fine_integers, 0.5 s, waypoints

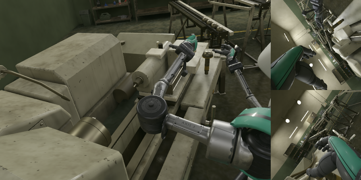R 594 -521 222, 99 -10 10, -10 -100 0, 70, tips 15 4 125, 21 89 125, 4 90 125, -12 90 122, -28 92 108. L 581 -134 385, 95 -30 -12, 31 94 12, 94, tips 15 8 124, 21 -101 126, 4 -101 125, -12 -102 122, -28 -101 104. Camera -52 612 778, 69 -47 -55, -63 -77 -14
59364,-52089,22172,20605,-970,22725,7029,1515,417,12464,2102,8916,12523,405,8976,12534,-1243,8992,12170,-2751,9155,10840,58089,-13436,38537,3612,16511,-1353,9366,1501,766,12440,2090,-10078,12584,403,-10121,12535,-1249,-10179,12157,-2810,-10098,10413

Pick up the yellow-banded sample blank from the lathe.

59431,-52109,13483,20597,-1033,22643,7067,1515,470,12475,2099,8973,12597,405,8962,12533,-1246,8978,12169,-2750,9155,10845,58195,-13346,29976,3602,16517,-1362,9380,1513,773,12452,2085,-10090,12592,401,-10061,12547,-1251,-10164,12160,-2811,-10121,10450
